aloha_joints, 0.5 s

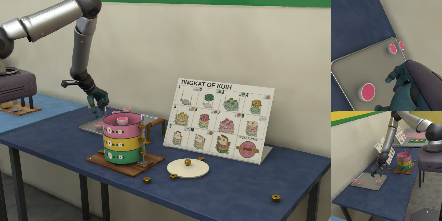R joints 28 70 36 108 35 -36 -88, 539 27 90, 2 -27 -96, 93 37 -8, 32, tips 15 14 124, 15 79 126, 6 44 74, -10 40 66, -21 39 60. Torso joints 836. Base. Camera -689 -1319 659, 75 59 -30, 61 -79 -1
[0.481, 1.218, 0.634, 1.890, 0.617, -0.624, -1.528, 0.34, 0.015, 0.014, 0.124, 0.015, 0.079, 0.126, 0.006, 0.044, 0.074, -0.010, 0.040, 0.066, -0.021, 0.039, 0.060, 0.836, 0.000, 0.000, 0.000]

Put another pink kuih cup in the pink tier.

[0.472, 1.311, 0.620, 1.856, 0.501, -0.656, -1.500, 0.34, 0.015, 0.014, 0.124, 0.015, 0.079, 0.126, 0.006, 0.044, 0.073, -0.010, 0.040, 0.065, -0.021, 0.039, 0.060, 0.836, 0.000, 0.000, 0.000]
